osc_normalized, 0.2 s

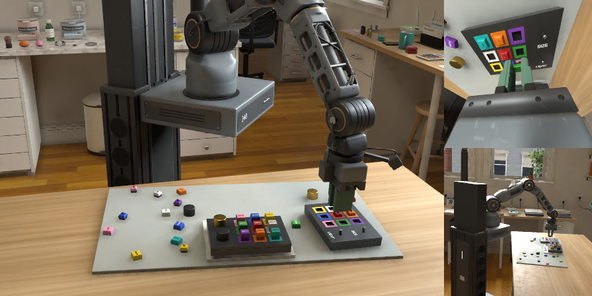R 495 -291 875, -1 0 -100, 58 -81 0, 14. Base. Camera 664 -1269 1392, -38 84 -38, 91 41 1

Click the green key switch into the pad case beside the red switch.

[0.056, 0.004, -0.058, 0.000, 0.000, 0.000, 0.99, 0.000, 0.000, 0.000]
